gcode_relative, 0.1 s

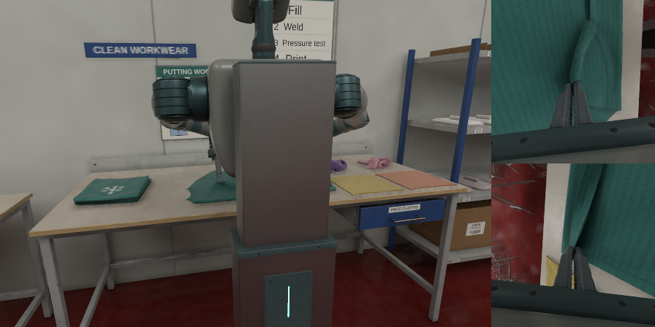R 541 -441 834, -69 -1 -72, 72 2 -69, 5. L 647 75 848, -46 -2 -89, -89 -3 46, 5. Base. Camera -761 202 1285, 95 -17 -24, -18 -98 -2

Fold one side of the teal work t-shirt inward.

T1 G91 G1 X0.4 Y0.0 Z-0.4 A0.0 B0.0 C0.0 S6.7
T2 G91 G1 X1.0 Y0.0 Z-2.6 A0.0 B0.0 C0.0 S6.6
